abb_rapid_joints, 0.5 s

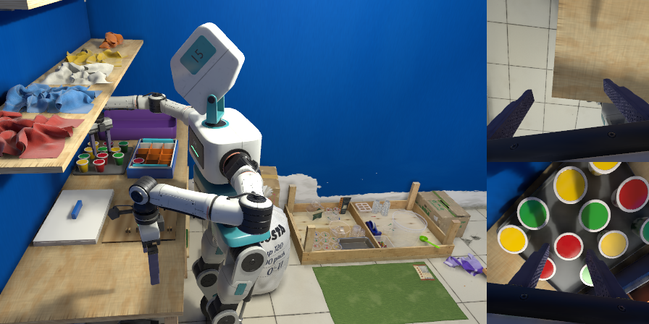R joints 90 66 -93 49 -88 88 48, 475 -623 83, 0 0 -100, -90 -43 0, 67. L joints 130 72 -123 117 -77 90 -139, 380 350 162, 0 0 -100, 0 -100 0, 128. Torso joints 388. Base. Camera 462 1201 956, -35 -81 -47, -93 37 5
T_ROB_R: MoveAbsJ [90.2,66.2,-92.9,49.5,-88.2,87.8,47.8], vmax, fine, tool0;
T_ROB_R: g_MoveTo 67.0;
T_ROB_L: MoveAbsJ [130.5,72.5,-123.2,116.9,-77.3,90.1,-139.0], vmax, fine, tool0;
T_ROB_L: g_MoveTo 128.0;
Set_torso [388.1];
Set_base [0.0,0.0,0.0];

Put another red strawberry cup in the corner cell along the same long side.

T_ROB_R: MoveAbsJ [87.2,66.3,-93.0,49.6,-87.2,84.8,47.8], vmax, fine, tool0;
T_ROB_R: g_MoveTo 62.4;
